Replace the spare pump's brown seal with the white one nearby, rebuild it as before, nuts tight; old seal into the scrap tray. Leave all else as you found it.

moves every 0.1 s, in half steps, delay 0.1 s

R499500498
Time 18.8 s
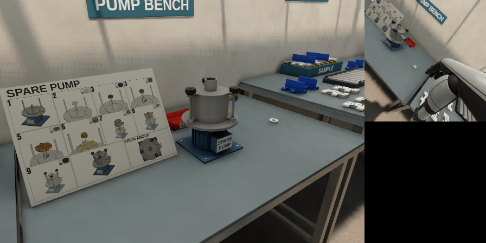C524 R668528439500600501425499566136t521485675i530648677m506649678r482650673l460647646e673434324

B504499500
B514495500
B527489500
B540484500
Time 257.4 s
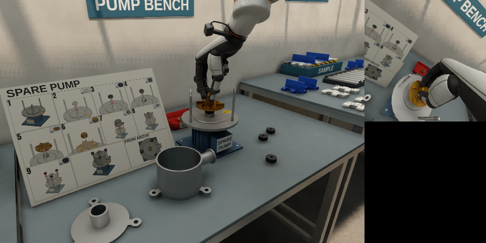C524 R521561436499600499457500590012t527551675i533580676m509588677r485561579l469560572e619439372

R510496506t495496501i500503501m500500499
Rt494495501i500504501m500501500
Rt494496500i500503500m500502500
Rt496498499i500503500m500503500
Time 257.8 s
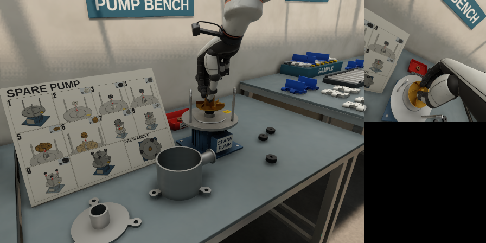C524 R522561436499600500471500596019t526546676i533583676m509589677r485561579l469560572e616440372

Rt498498499i500504500m500504500
Rt498498499i500504500m500502500
hold
Ri501500500m500499500
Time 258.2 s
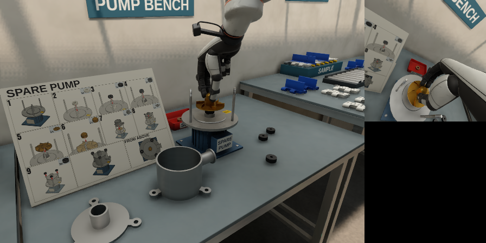C524 R522561437500600500471500596026t523543676i533588676m509593677r485561579l469560572e616440372

Ri500499500r501500500l499500500
Rt500498501i500502501m500500501r501497504l500497504
Ri500504501m500501500r501498505l500498504
Rm500502500r500497510l501499506
Rt499499501i500503501m500501500r499500506l501499503
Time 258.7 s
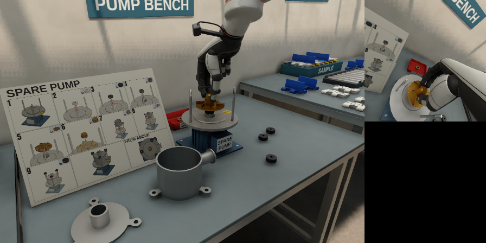C524 R522561436500600500471500596029t522541676i533590677m509592678r486559583l468557575e616440372

Rt499502501i500500501m500497501r499498509l502498508
Rt499508501i500493501m500491501
Rt500512500i500489500m500489500r500499504
Rt500503499i500499499m500499499
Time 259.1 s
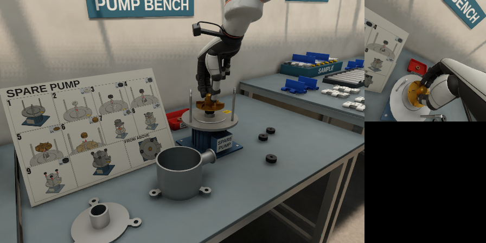C524 R522561436500600500471500596027t521542677i534591678m509590678r486557593l470555583e616440372

Rt501511496i499499498m499497497r500501498l500500499
Rt502522492i498495497m499492495r500500496l500500496
Rt503531489i498488496m499487494r500500496l501500496
Rr500500496l501501496
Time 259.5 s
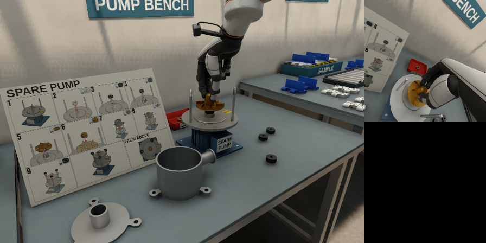C524 R522561436500600500471500596019t521546676i533586677m509587677r486557592l470555583e616440372

Ri499489497m499487495r500500496l501501496
Rr500501496
Rr500501496l500501497
Rm500488495r500501496l500501497
